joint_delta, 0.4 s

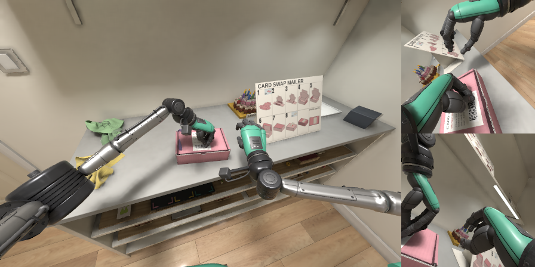R joints 58 68 -83 134 142 75 -78, 516 -199 159, 82 -8 -57, 57 -5 82, 23, tips 15 28 125, 22 65 125, 4 65 126, -13 66 121, -27 68 109. L joints 68 14 -58 76 74 -69 -31, 544 -75 82, 0 -3 -100, -20 98 -3, 0, tips 16 -55 119, 22 -48 124, 6 -49 124, -13 -51 121, -28 -53 109. Torso joints 233. Base. Head -6 33. Camera 149 -10 492, 75 -8 -66, -10 -99 1

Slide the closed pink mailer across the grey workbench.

R500501500499500499501501t500500500i500500500m500500500r500500500l500500500 L478556520539518487477500t505476483i496519490m499510494l500500500 B500500500 E501500
